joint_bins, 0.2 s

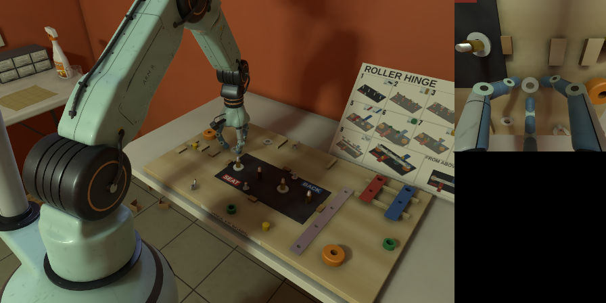R joints -13 42 92 -3 39 -42, 515 123 40, 0 -1 -100, 53 85 -1, 40, tips 0 -28 147, 24 14 147, -25 14 147. Torso joints 279. Base. Camera -188 -453 650, 62 54 -57, 64 -77 -4

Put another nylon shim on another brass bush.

128 129 128 128 127 128 73 128 128 128 128 128 128 128 128 128 128 128 128 128
